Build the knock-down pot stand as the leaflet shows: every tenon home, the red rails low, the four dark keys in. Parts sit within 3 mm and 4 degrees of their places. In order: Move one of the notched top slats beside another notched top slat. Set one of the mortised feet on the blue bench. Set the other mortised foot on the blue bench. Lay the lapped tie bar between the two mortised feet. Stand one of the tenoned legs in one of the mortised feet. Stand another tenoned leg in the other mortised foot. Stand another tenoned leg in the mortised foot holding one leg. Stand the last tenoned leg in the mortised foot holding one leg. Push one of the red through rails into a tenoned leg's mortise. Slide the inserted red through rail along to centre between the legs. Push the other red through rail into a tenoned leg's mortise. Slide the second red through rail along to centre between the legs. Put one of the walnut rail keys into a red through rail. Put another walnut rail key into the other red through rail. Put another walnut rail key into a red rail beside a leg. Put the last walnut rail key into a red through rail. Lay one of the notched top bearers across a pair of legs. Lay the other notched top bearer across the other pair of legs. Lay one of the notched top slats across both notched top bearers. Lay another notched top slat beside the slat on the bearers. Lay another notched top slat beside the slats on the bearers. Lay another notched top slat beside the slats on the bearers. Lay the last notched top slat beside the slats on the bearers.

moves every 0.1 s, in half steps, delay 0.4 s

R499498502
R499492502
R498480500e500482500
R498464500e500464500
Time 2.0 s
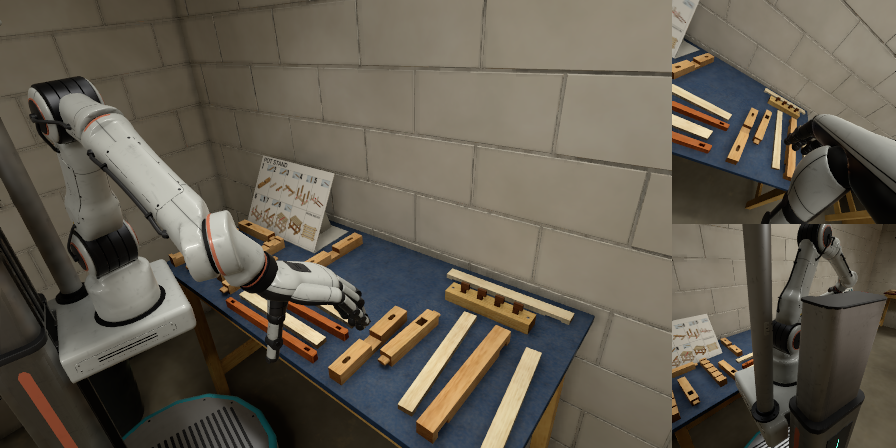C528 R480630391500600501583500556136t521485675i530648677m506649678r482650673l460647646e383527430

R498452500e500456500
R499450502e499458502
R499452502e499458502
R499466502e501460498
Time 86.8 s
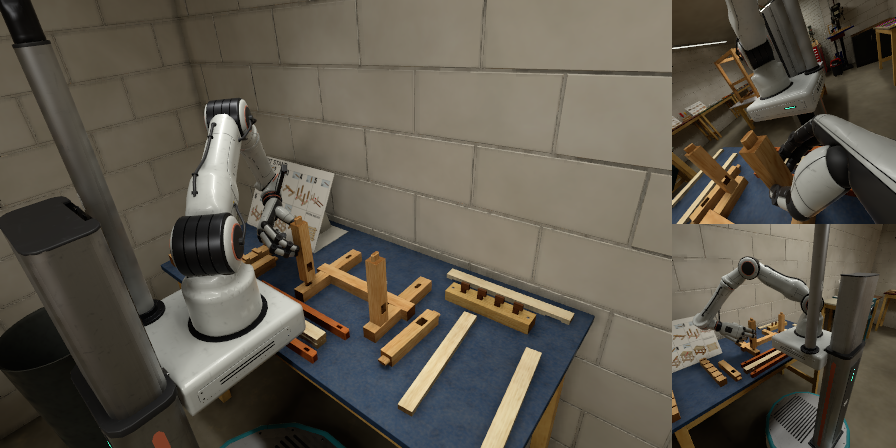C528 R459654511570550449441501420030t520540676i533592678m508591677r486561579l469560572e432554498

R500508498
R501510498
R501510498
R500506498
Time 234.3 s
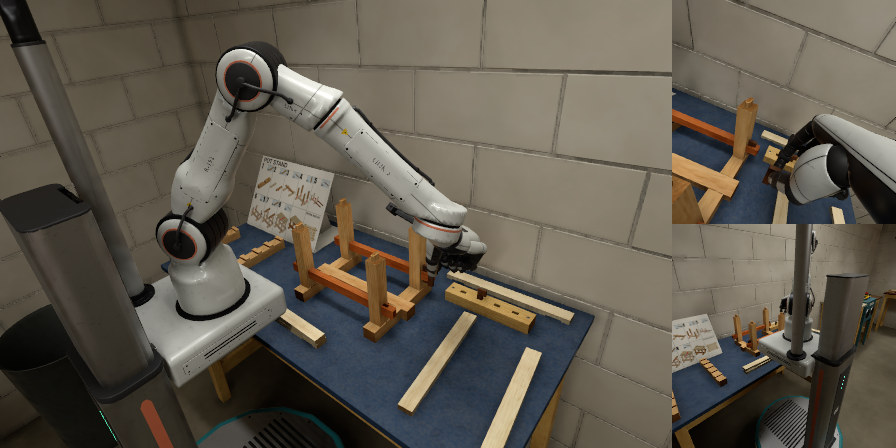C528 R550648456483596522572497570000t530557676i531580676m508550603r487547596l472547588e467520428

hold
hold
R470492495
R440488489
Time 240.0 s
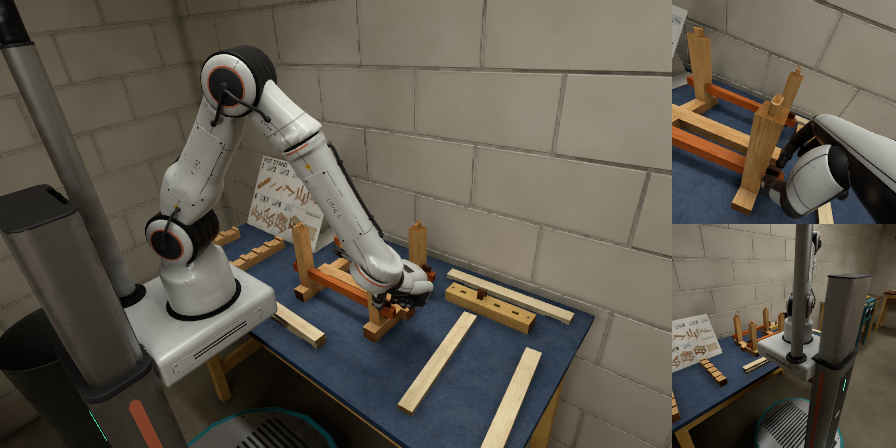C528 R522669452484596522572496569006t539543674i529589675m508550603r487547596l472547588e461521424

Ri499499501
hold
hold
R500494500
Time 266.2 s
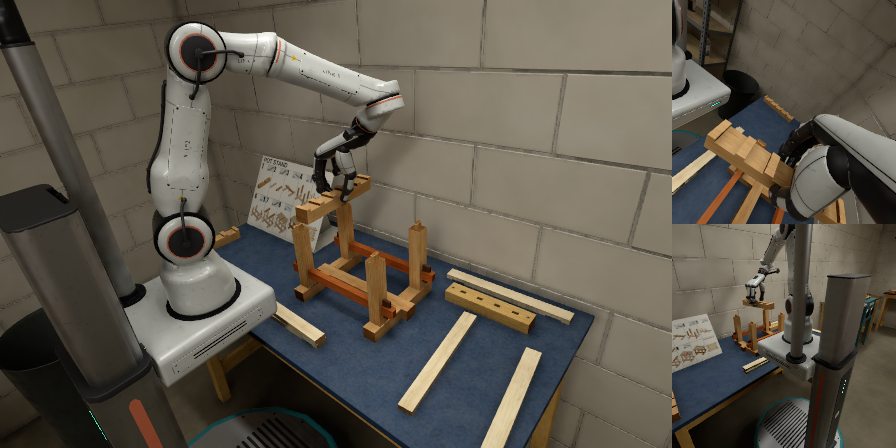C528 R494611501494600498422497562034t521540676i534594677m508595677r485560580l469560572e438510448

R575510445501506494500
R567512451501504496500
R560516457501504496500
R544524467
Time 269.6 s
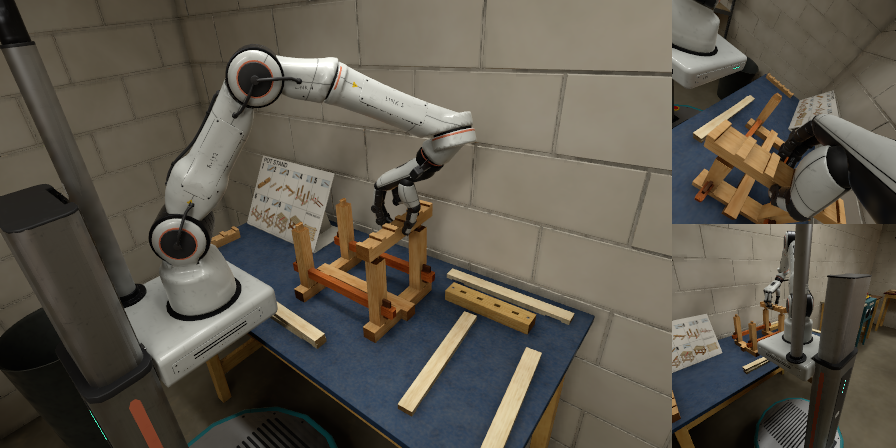C528 R530627478500600501427499568034t521540676i534594677m508595677r485560580l469560572e464523444

hold
R498496500
R498500500
R498504500
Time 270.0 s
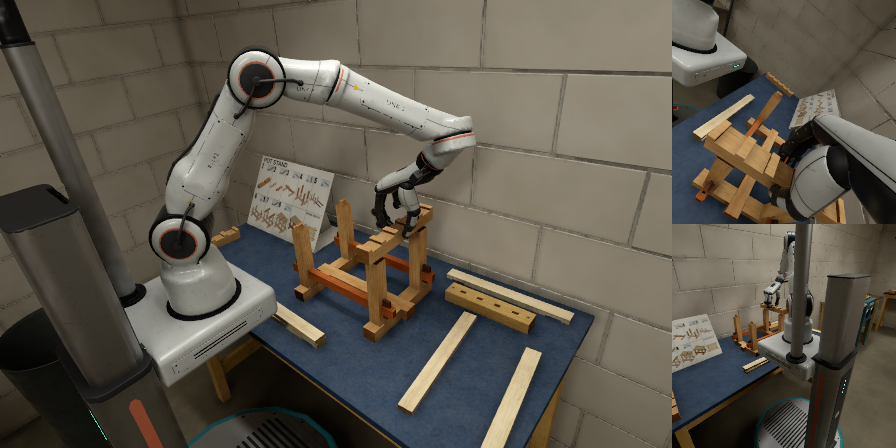C528 R530629478499600501427499569034t521540676i534594677m509595677r485560580l469560572e465523444

R498508499
R498508499502500500500
R498508499
R498506499
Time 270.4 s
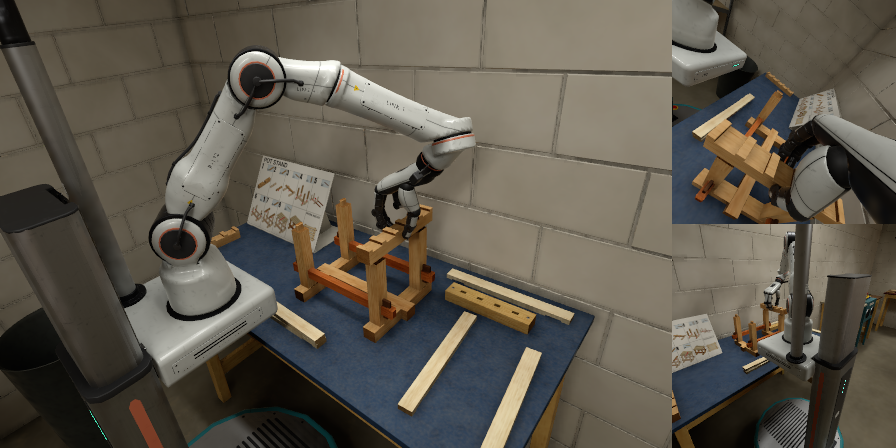C528 R530629478499600501427499569034t521540676i534594677m509595677r486561579l469560572e465523444

R498504500
hold
hold
R498498500
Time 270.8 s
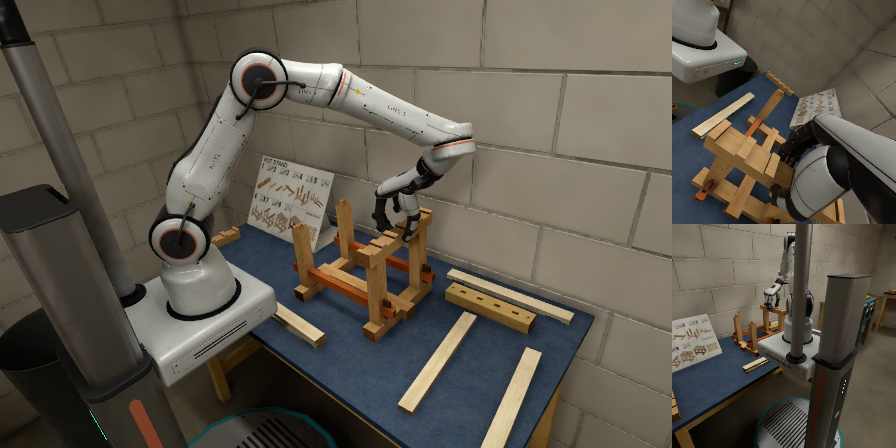C528 R530632478499600502428498569034t521540676i534594677m509595677r486561579l469560572e466524444

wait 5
Rt504533489m499484494
hold
Rt503529491i498485496m499486495
Rt501512497i499494498m500494498
Rt500499500i500501500m500501500
Ri500501500
Rt500499500i500502500m500502500r501500500l499500500
Rt500499500i500502500m500502500
Rt500496500i500504500m500504500r500500501l500500501
Rt500492500i500506500m500506500r500496504l502498505
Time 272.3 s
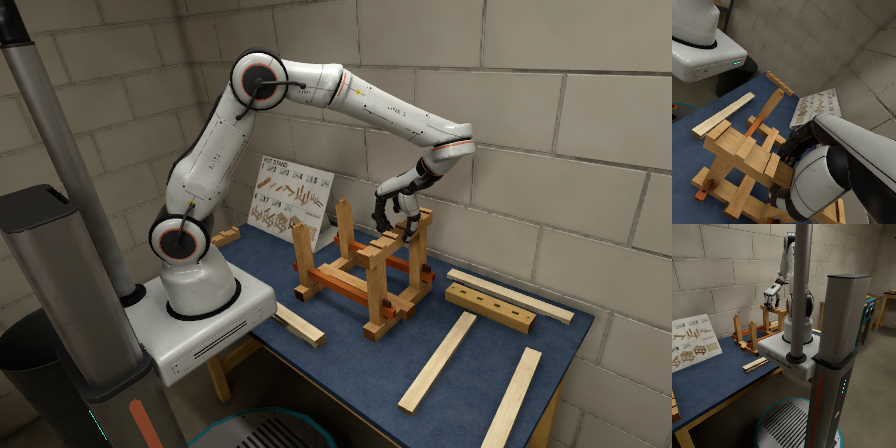C528 R530632478500600502427499569037t521538676i534596678m509596677r486561579l469560572e466524444

Ri500504500m500504500r499497509l502497508
Rt500497500r499499506l501498504
Rr500500504l501498505
Ri500501500r500500503l501498504
hold
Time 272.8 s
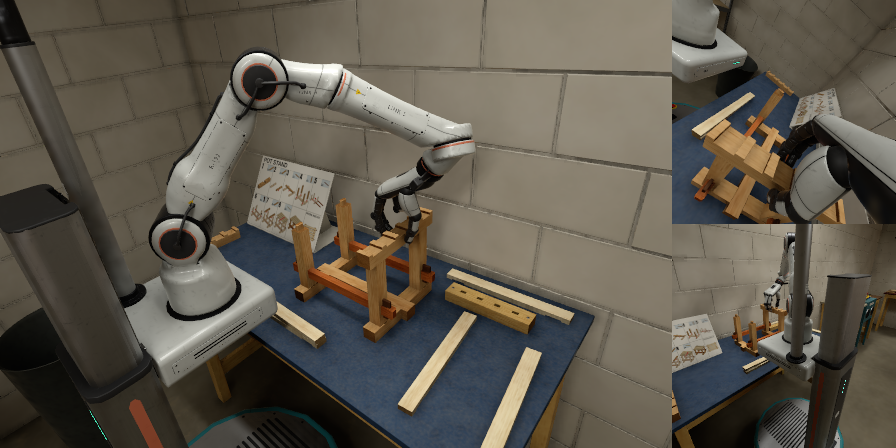C528 R530632479500600502427499569049t521532676i534602678m509602677r486558582l469558575e466524444

Rr500500503l500500503
Rr500500503
R498496499t500498500i500502500m500502500r500500503
R498478499
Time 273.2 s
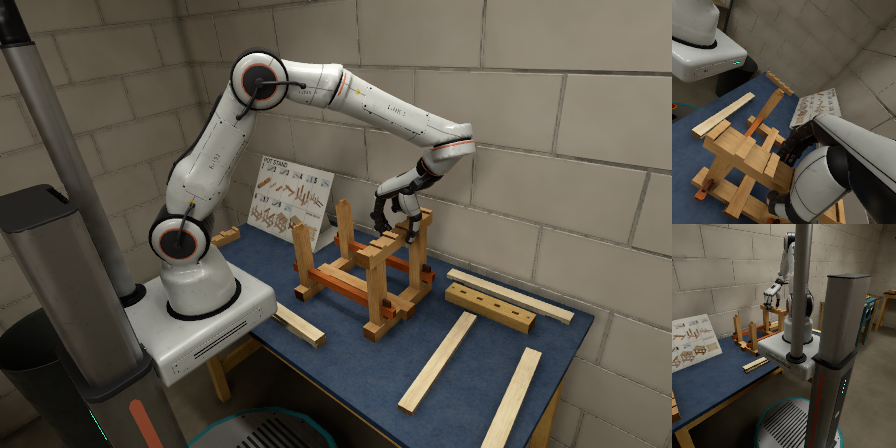C528 R530632479500600502427499569052t521530676i534603678m509603677r486557589l470555582e466524444

R496456501
R479448517498500500500r500500501
R459456536495498505500
R440474557492496508500
R428496568490498509500
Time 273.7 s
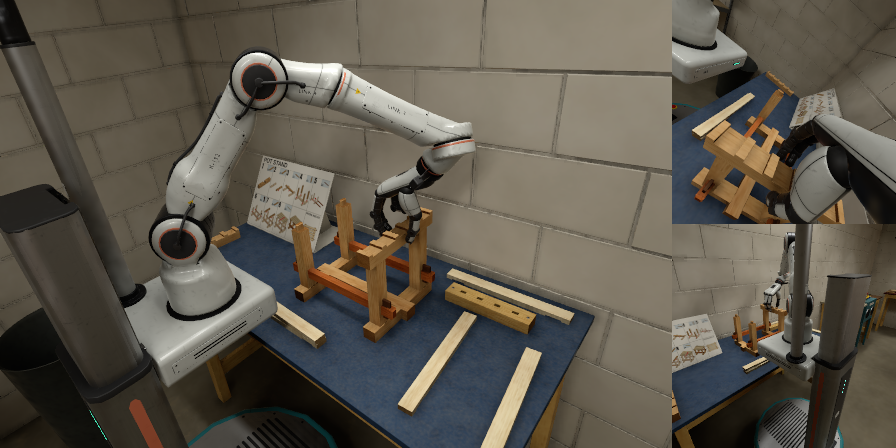C528 R530630478500600502427498569054t521529676i534605678m509604678r486557593l469555584e465523444

R422512570490498511500
R420516570492498510500
R419520568494498510500
R419522568494498510500
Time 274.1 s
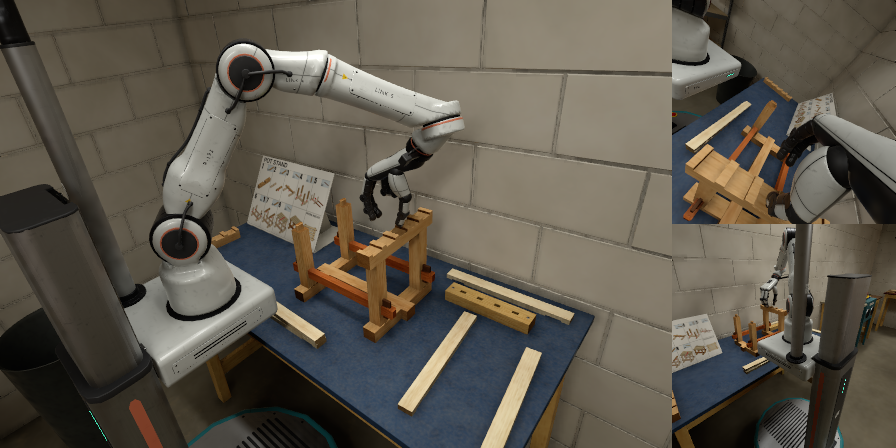C528 R522621486497600498427499568055t521528676i534605678m509605678r486557594l469555584e459519447

R421524566494498508500
R419524566496500507500
R418524562496500507500
R418524562496500507500
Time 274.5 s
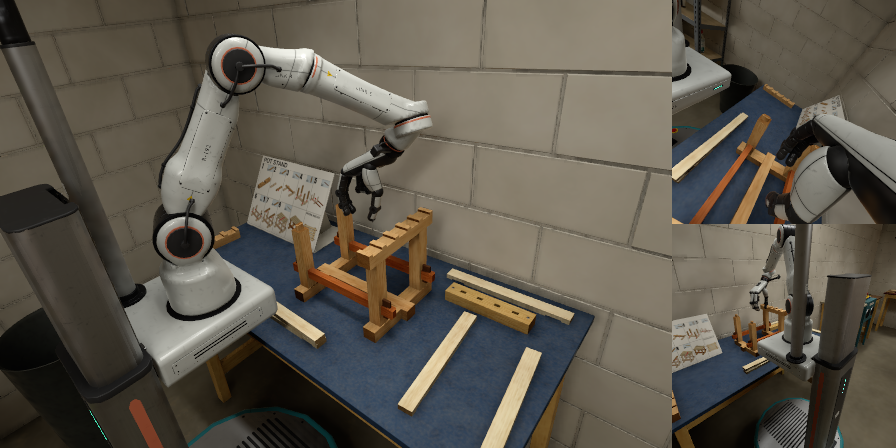C528 R505625501491599490426500567055t521528676i534605678m509605678r486557594l469555584e453517453

R418526562497500505500
R416526561497500505500
R417524559497500505500
R415524559497502505500
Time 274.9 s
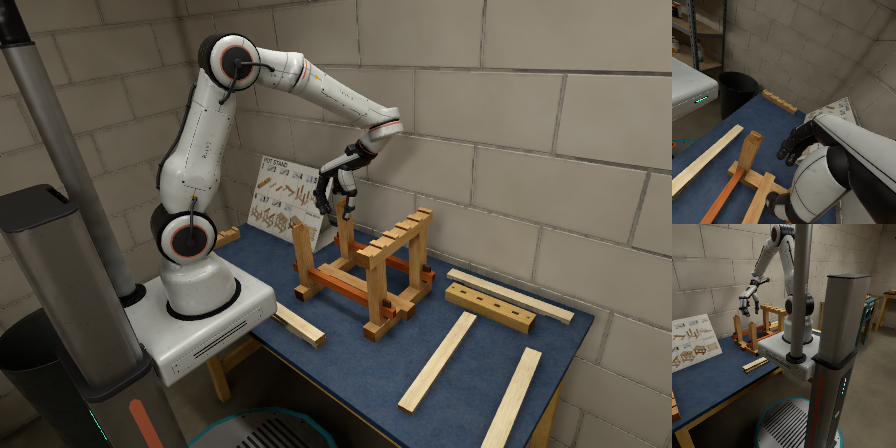C528 R488630515486598484425500566055t521528676i534605678m509605678r486557594l469555584e449517459

R415524559497502505500
R415526557499502504500
R414526555499502504500
R412526554
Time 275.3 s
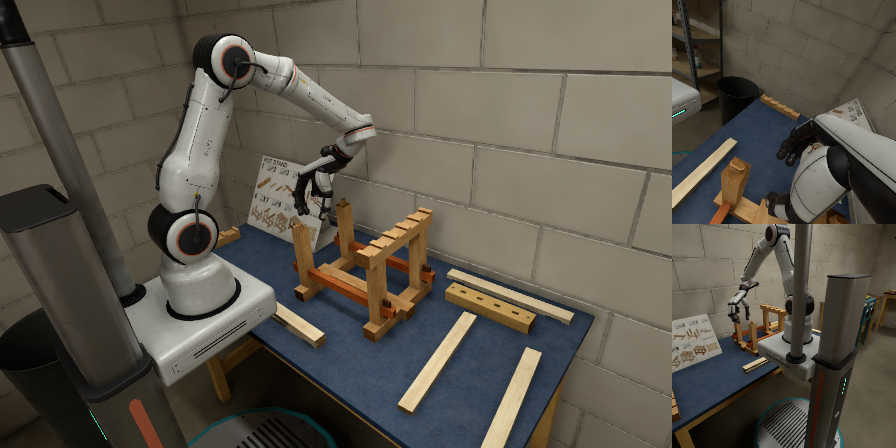C528 R470636528483596479424501565056t521528676i534605678m509605678r486557594l469555584e445517466

R414524553500502502500
R413524551499502502500
R411524552499504502500
R413524551
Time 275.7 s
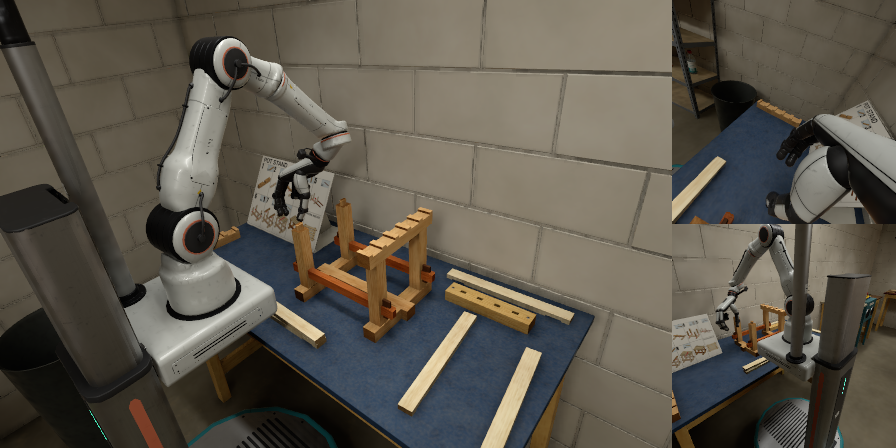C528 R451642541480595476425501566056t521528676i534605678m509605678r486557594l469555584e441519473

R413524551502504501500
R411524550502504501500
R409524548502504501500
R409526548502504501500
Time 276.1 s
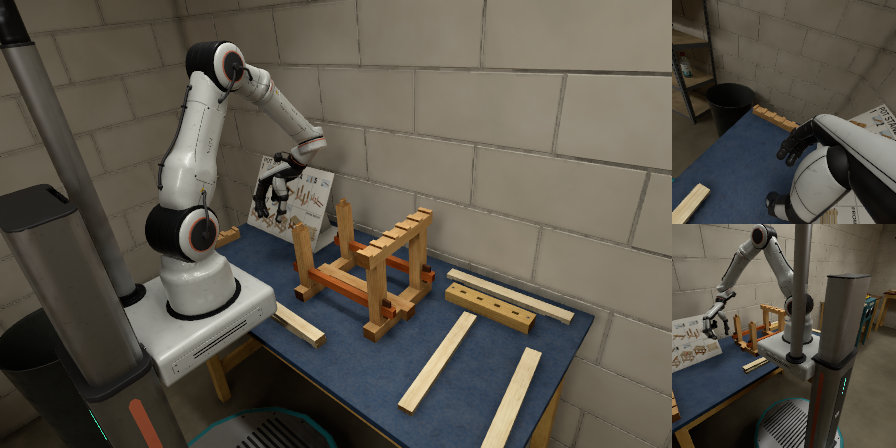C528 R431647552479594473425503567056t521528676i534605678m509605678r486557594l469555584e436521481

R411524548502506501500
R412524545
R412524543504504501500
R409526542504506501500
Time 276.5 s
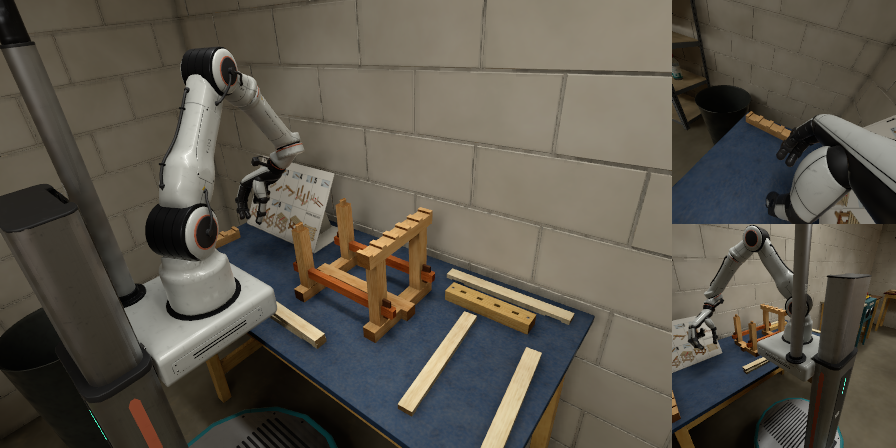C528 R412653563479594473427503568056t521528676i534605678m509605678r486557594l469555584e430524489

R409526542506506501500
R409528542506506501500
R413528539506508501500
R416530536
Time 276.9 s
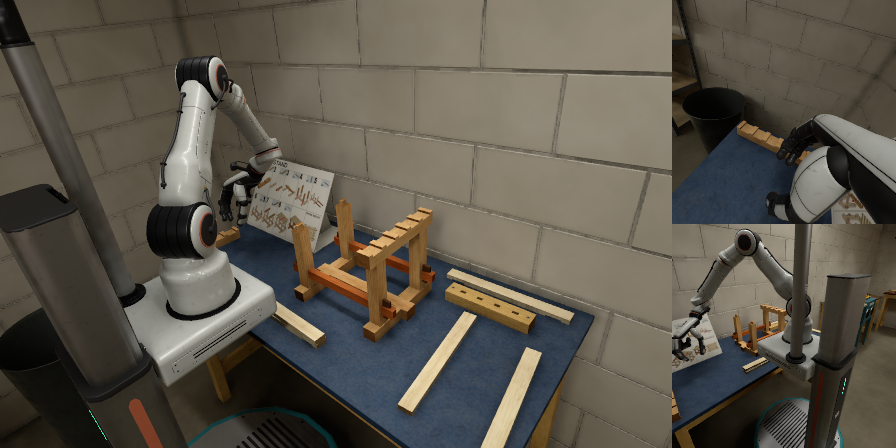C528 R392659574478594473428504570056t521528676i534605678m509605678r486557594l469555584e422529496

R425532532506506501500
R435536528506506501500
R453540519
R470544513504504501500
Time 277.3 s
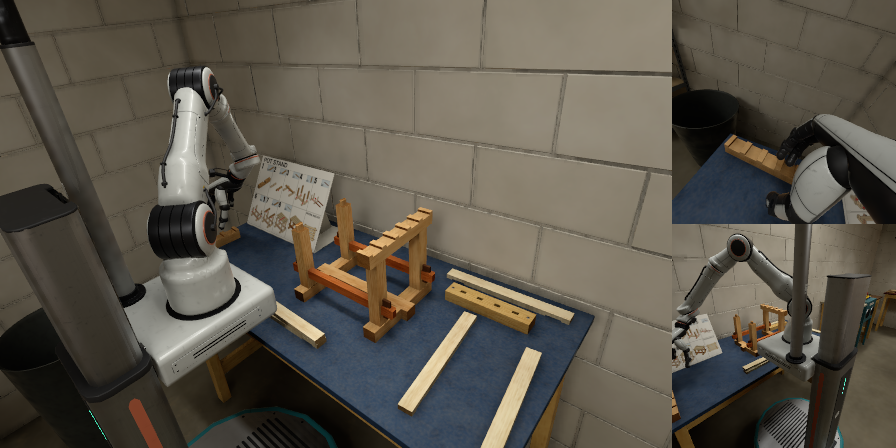C528 R372665583478594475431503573056t521528676i534605678m509605678r486557594l469555584e413535502

R487544507
R499542502
R502526500
R501510498
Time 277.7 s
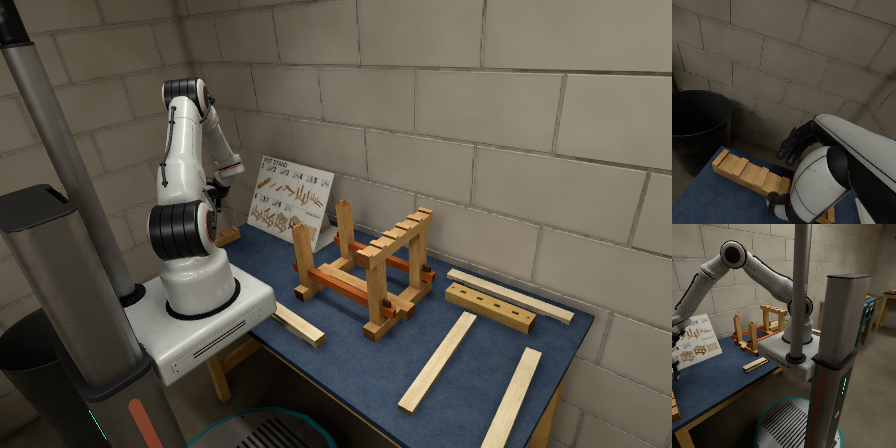C528 R358673589477595477433502574056t521528676i534605678m509605678r486557594l469555584e406542508

hold
hold
hold
hold
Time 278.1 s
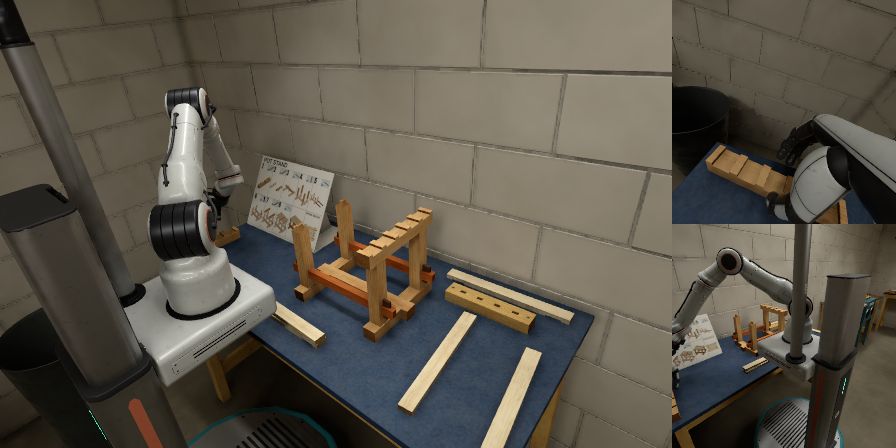C528 R356682590477595479434501575056t521528676i534605678m509605678r486557594l469555584e405547511

R501498498
R503498497
hold
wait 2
R501514494
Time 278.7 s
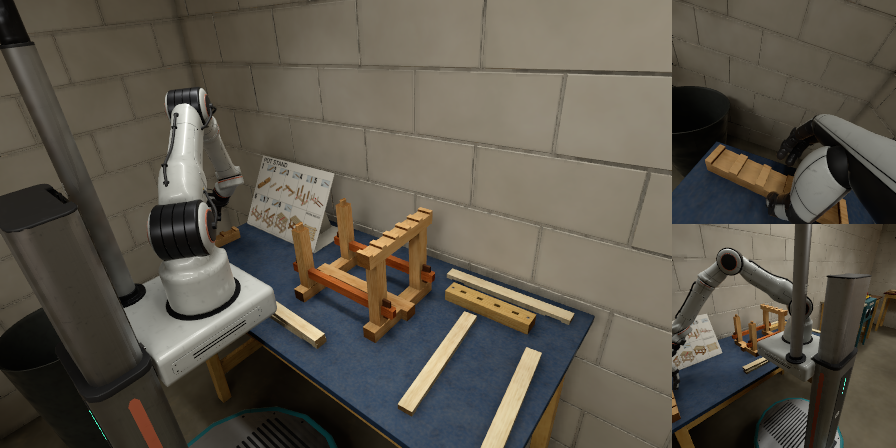C528 R356682590477595479434500575056t521528676i534605678m509605678r486557594l469555584e405547511

R500530492502498500500
R501536494
R500528498
R501522496
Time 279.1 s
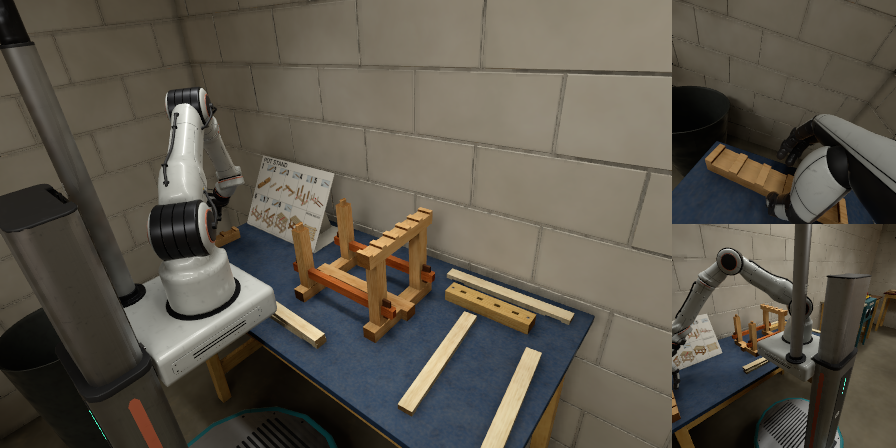C528 R356682590477595479434500575056t521528676i534605678m509605678r486557594l469555584e405547511

R501516496
R501508498
hold
hold
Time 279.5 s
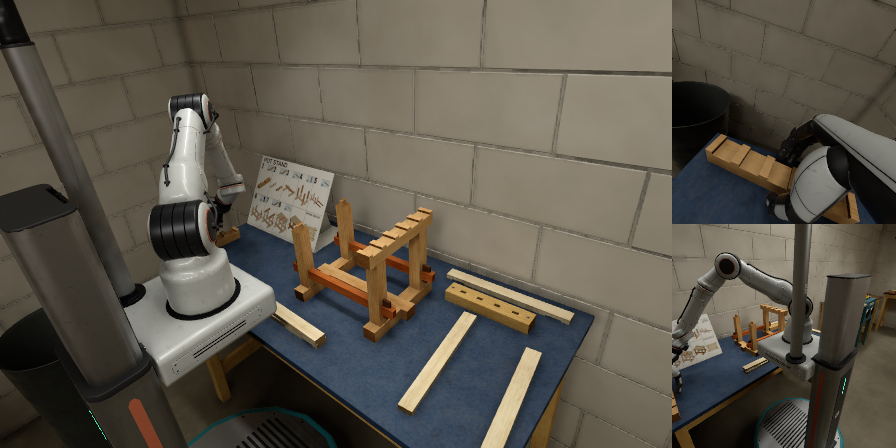C528 R356690589477595479433500575056t521528676i534605678m509605678r486557594l469555584e404551514

hold
R500498498t500502500i500498500m500498500
Rt500508500i500493500m500492500
Rt500511500i500489500m500489500
Rt500510500i500489500m500489500
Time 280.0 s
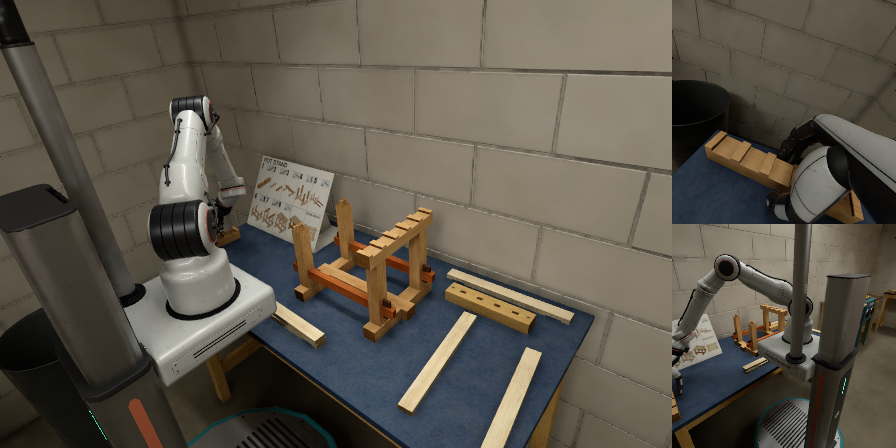C528 R356691589477595480434500575056t521528676i534605678m509605678r486557594l469555584e404553515

Rt500509500i500490500m500501500
Rt501505498i499499499m499497498r500500499l501500499
Rt502519494i498493497m499491496r500500496l501501497
Rt503532489i497486495m499484494l501501496
Rt503532489i498484495r500500496l501501496
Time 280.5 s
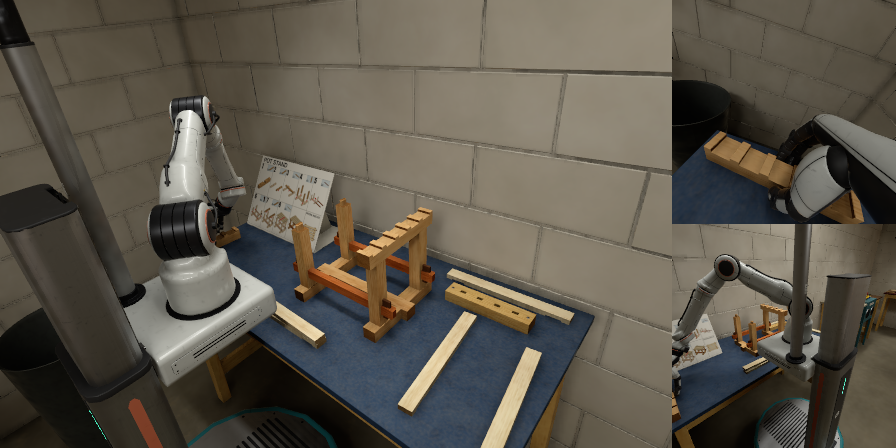C528 R356691590477595480434500575037t521537676i534596678m509596678r486557594l469555584e404553515

Rt503533489i498483495m499483494r500500496l501501497
Rr500500496l501501497
Rr500501496l500501497
Rr500501496l500500497
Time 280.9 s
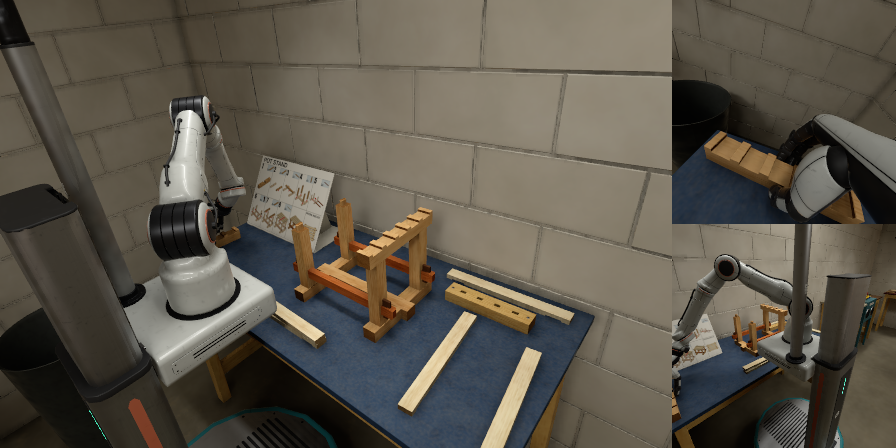C528 R356692589477595480433500575034t521540675i533595677m509595677r486557591l470556582e404553515

R500494498r500501496l500501497
R500474498
R505450495r499501497l500501497
R524432488498498500500
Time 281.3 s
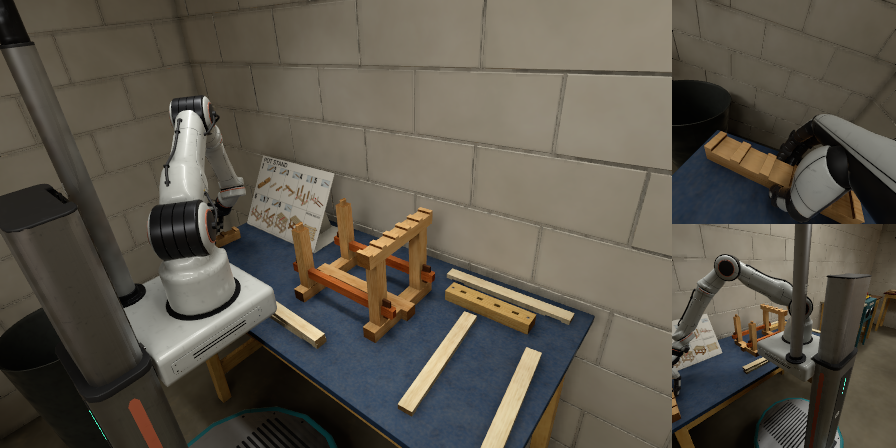C528 R356692589477595480433500575034t521540676i533595677m508595677r486558586l470558577e404553515

R547428481r499502498l500501498
R566434474497496503500
R579440469497494503500
R586446465495494503500
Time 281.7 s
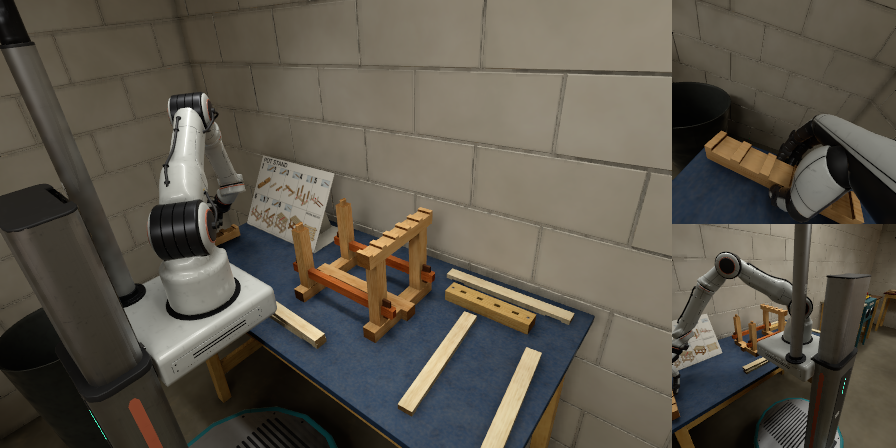C528 R357687589477595480434500575034t521540676i533595677m508595677r486559582l470559574e405549513

R586448463495494503500
R585452461497494503500
R587452461497494503500
R587452459
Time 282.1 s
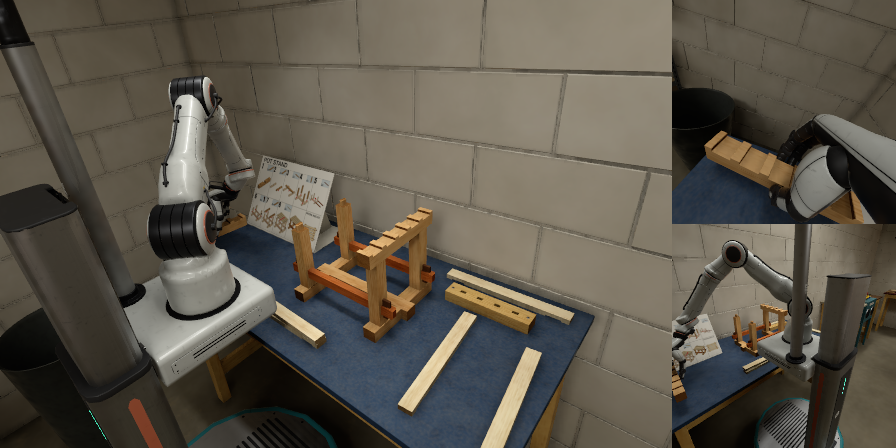C528 R370673584476595478432499573034t521540676i533595677m508595677r486560580l469560572e412539506

R587454459496496501500
R586454457496494501500
R586454457
R586452457496496501500
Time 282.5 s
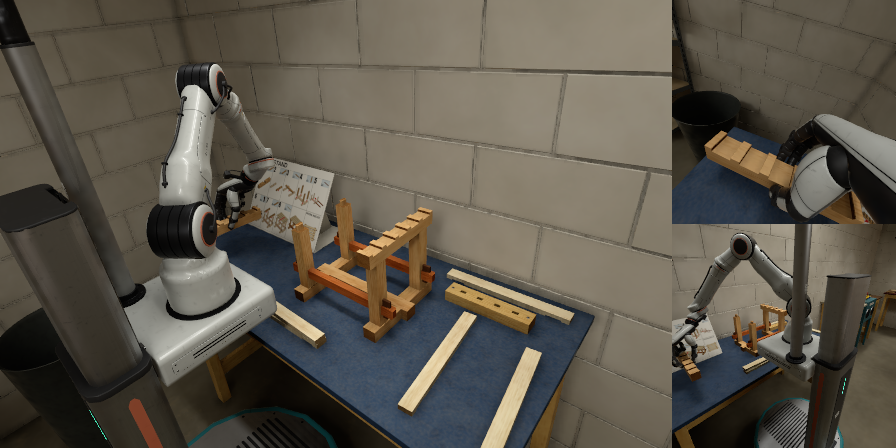C528 R388663577474594477429498571034t521540676i533595677m508595677r486560580l469560572e422532499

R584454456
R584454454
R584454454498496499500
R585454451
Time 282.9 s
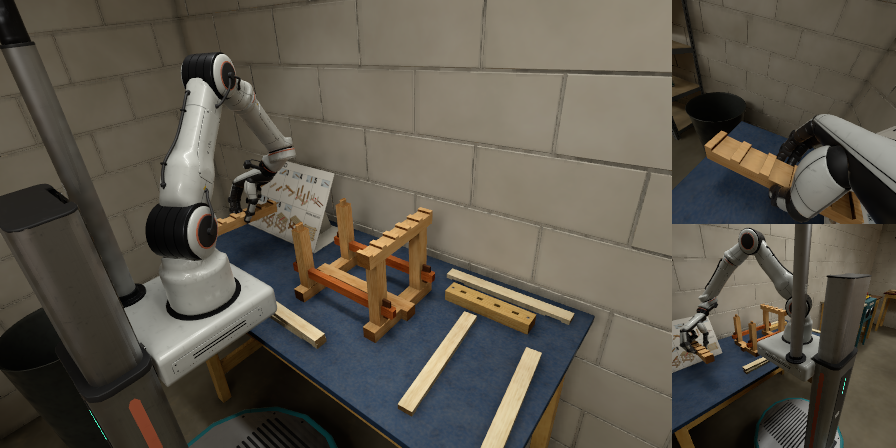C528 R406653568474593475428498569034t521540676i533595677m508595677r486560580l469560572e429526491

R583454452
R583452452
R581454450500498498500t502533489r500501499
R581454450
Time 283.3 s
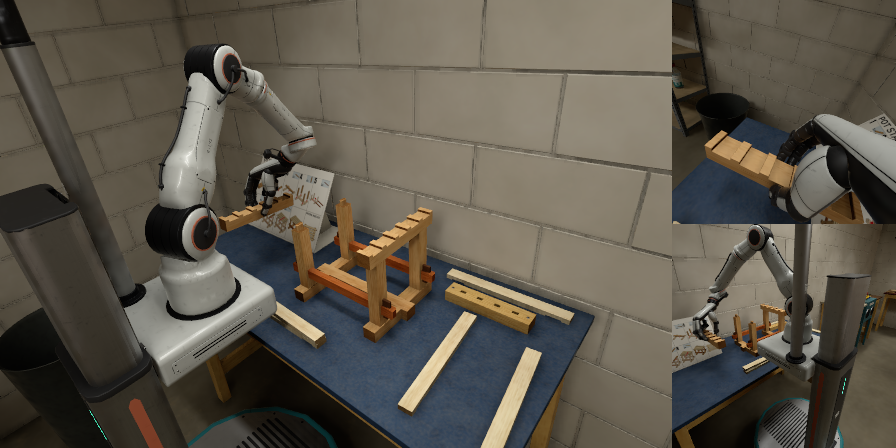C528 R425643559474593475427498568034t521540676i533595677m508595677r486560580l469560572e435522483

R582454448500498498500
R580456448499498496500
R580456446499498496500
R578458447499500496500
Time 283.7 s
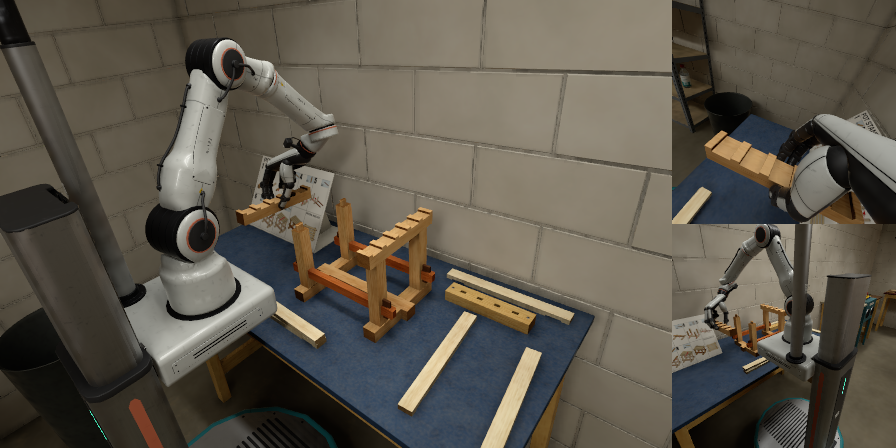C528 R442634549474593475426498568034t521540676i533595677m508595677r486560580l469560572e439519475

R574462448499500496500
R565470452499500496500
R558476458501500496500
R545494465
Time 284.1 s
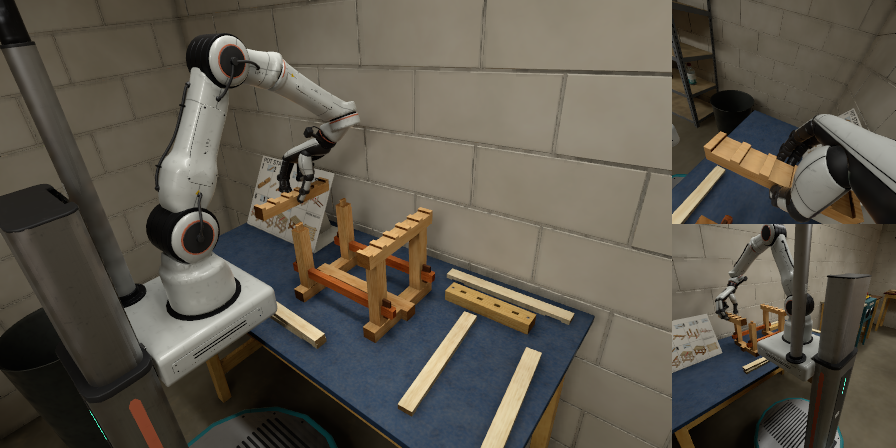C528 R460625539476594476426498567034t520540676i533595677m508595677r486561579l469560572e442517468

R533510476
R517526486
R507532494
R500520498500500498500
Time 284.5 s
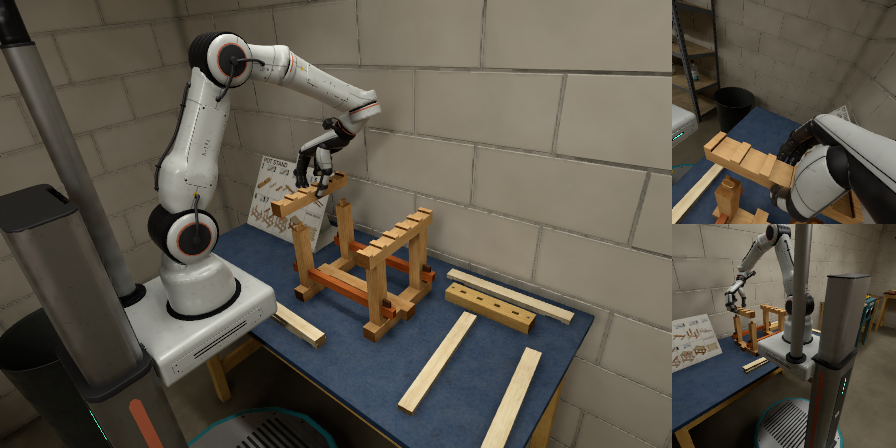C528 R475618529478595478426499568034t520540676i533595677m508595677r486561579l469560572e445516464

R498504499
hold
hold
hold
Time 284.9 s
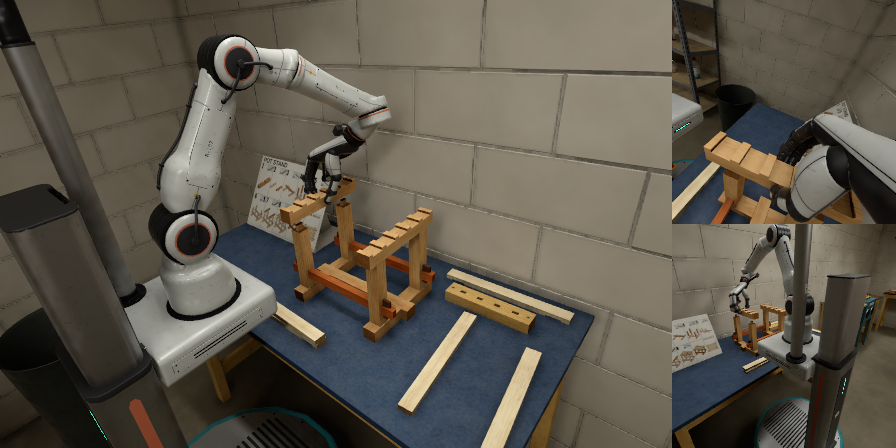C528 R479623526478595477426499568034t520540676i533595677m508595677r486561579l469560572e448518464

hold
hold
R497498497
hold
hold
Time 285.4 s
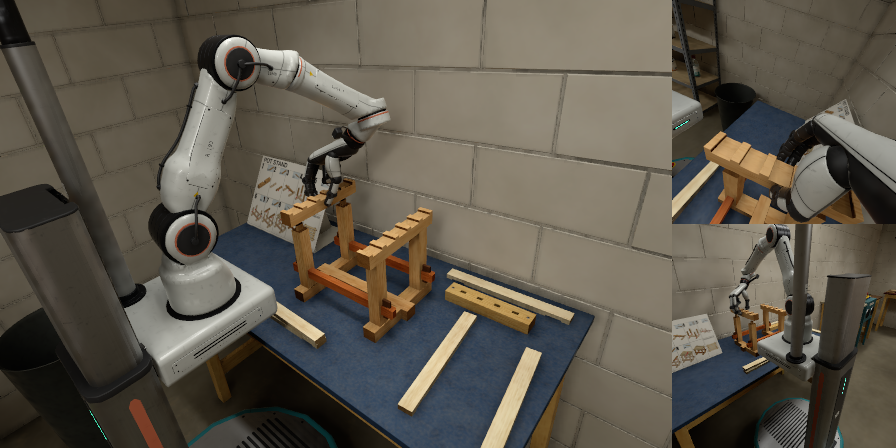C528 R479624526479595477426500568034t520540676i533595677m508595677r486561579l469560572e448518464

hold
R498504500501500498500
R499512502501502498500
hold
R500500498
hold
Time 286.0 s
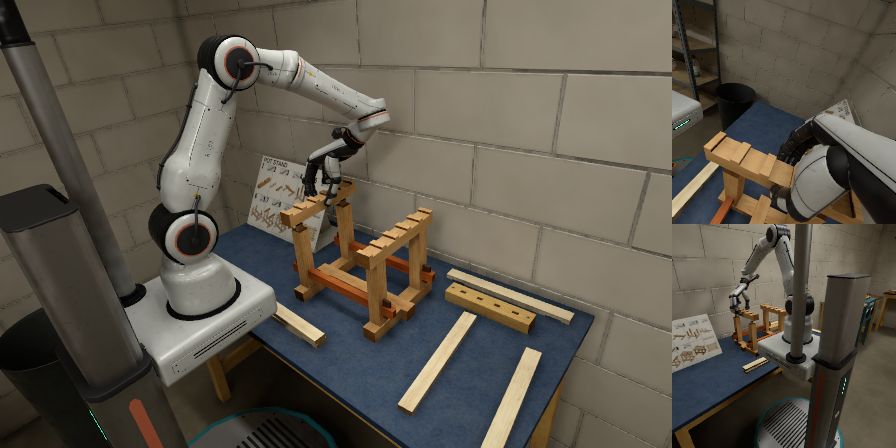C528 R479624526479595477426500568034t520540676i533595677m508595677r486561579l469560572e448518464

hold
R500500498
R500504498
R500506498
R500508498
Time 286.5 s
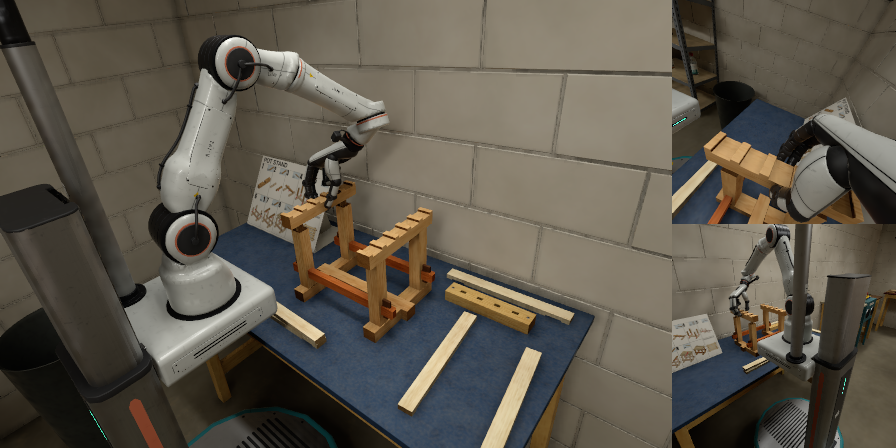C528 R479626526480595478427500568034t520540676i533595677m508595677r486561579l469560572e448518465

R498508499
R498504499502500500500
hold
hold
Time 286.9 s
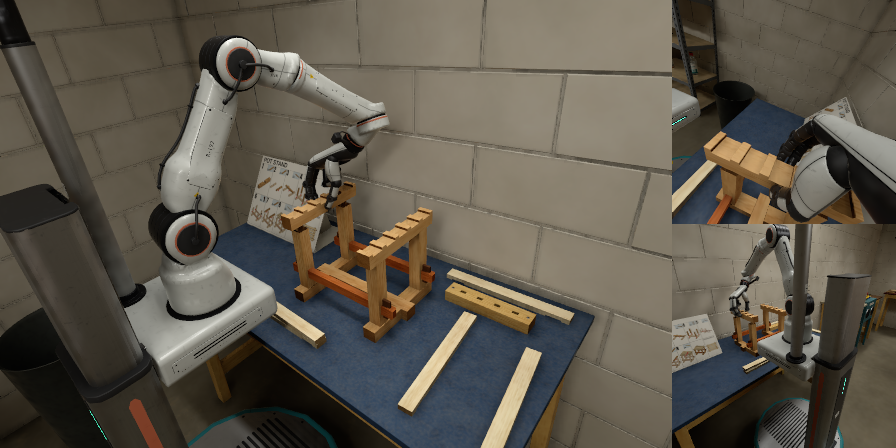C528 R479628526480595478427500568034t520540676i533595677m508595677r486561579l469560572e449518465

R500498498
R500502498
R500506498
R500508498
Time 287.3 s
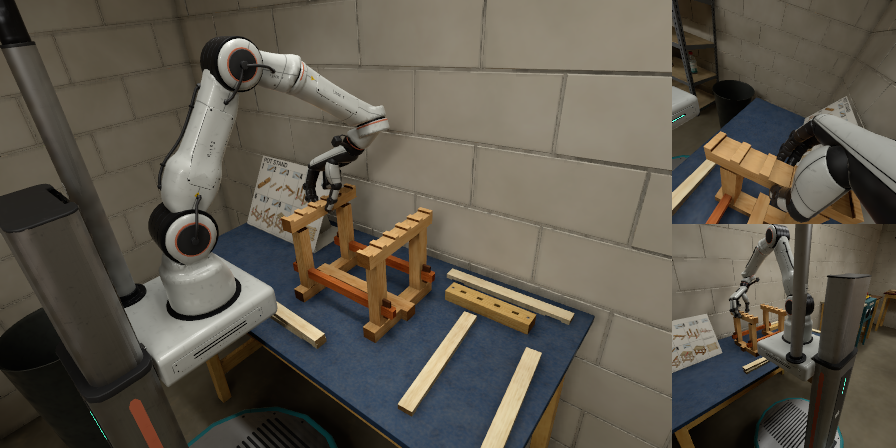C528 R479629526480596479427500568034t520540676i533594677m508595677r486561579l469560572e449519465

R498508499
R498508499
R500508498
R500504498
